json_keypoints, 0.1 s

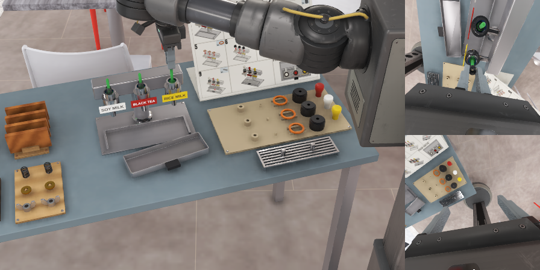R 457 -7 448, 0 0 -100, 0 -100 0, 110. L 443 582 245, 0 0 -100, 97 25 0, 15. Base. Camera -840 465 1131, 74 2 -67, 0 -100 -3
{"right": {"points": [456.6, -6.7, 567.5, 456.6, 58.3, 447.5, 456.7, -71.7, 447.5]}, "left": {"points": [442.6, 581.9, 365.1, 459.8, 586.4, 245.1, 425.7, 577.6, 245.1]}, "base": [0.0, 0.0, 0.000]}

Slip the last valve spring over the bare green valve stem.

{"right": {"points": [456.8, -7.0, 567.5, 456.7, 58.0, 447.5, 456.8, -72.0, 447.5]}, "left": {"points": [442.6, 582.1, 348.8, 457.2, 586.0, 228.8, 428.6, 578.6, 228.7]}, "base": [0.1, 0.0, 0.000]}
